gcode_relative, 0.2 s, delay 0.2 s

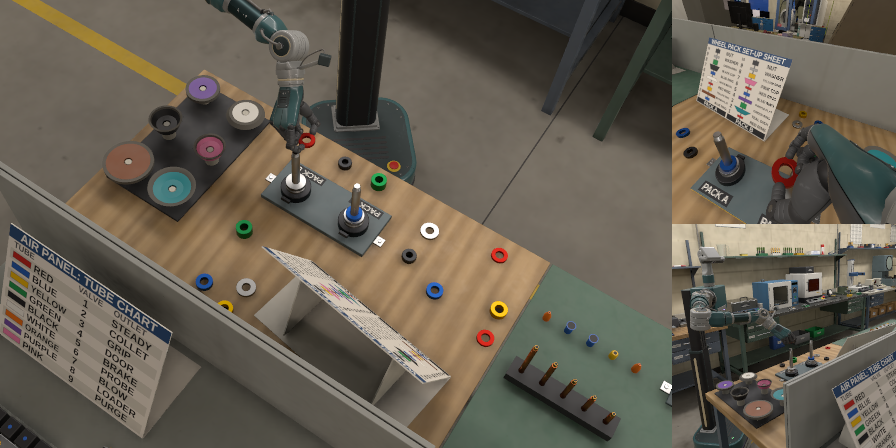R 613 -237 1048, 29 41 -86, 82 -57 1, 21, tips 18 21 107, 17 71 108, 6 44 66, -10 42 59, -21 41 53. Base. Camera 1716 -339 2506, -52 8 -85, 10 99 4

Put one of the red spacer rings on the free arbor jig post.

G91 G1 X0.3 Y-0.1 Z-8.0 A0.0 B0.0 C0.0 S6.2
